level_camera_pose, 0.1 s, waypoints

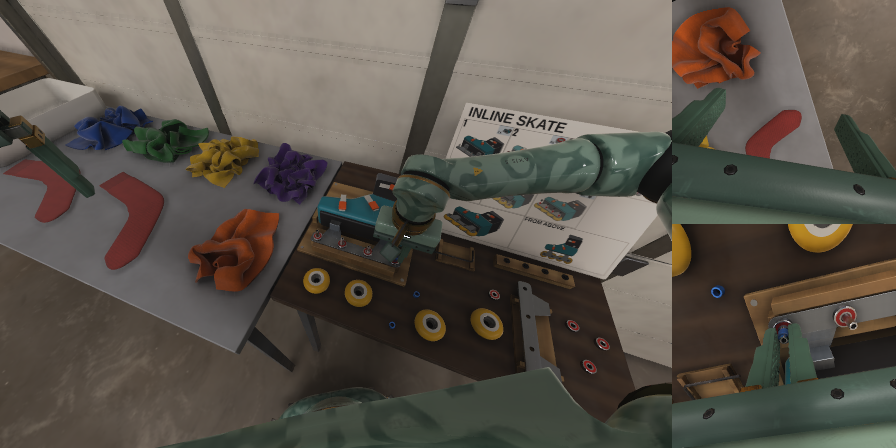R 131 451 259, 0 100 0, -94 0 35, 11. L -366 207 182, 0 100 0, -81 0 -59, 110. Base. Camera 1315, 0 80 61, 100 0 0
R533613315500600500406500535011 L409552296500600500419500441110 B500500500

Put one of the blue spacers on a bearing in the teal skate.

R533614315501600501406501534000 L408552296500600500419500441110
